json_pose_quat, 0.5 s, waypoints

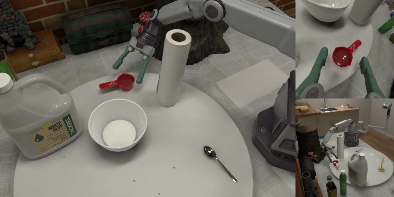R 578 -39 61, 27 70 -66, 96 -26 11, 89. Camera 296 572 777, 20 -58 -79, -94 -33 1
{"arm": {"position": [0.578, -0.039, 0.061], "rotation": [0.207, -0.712, -0.570, -0.354], "gripper": 0.089}}

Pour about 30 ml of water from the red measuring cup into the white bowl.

{"arm": {"position": [0.583, -0.027, 0.032], "rotation": [0.207, -0.709, -0.571, -0.357], "gripper": 0.082}}
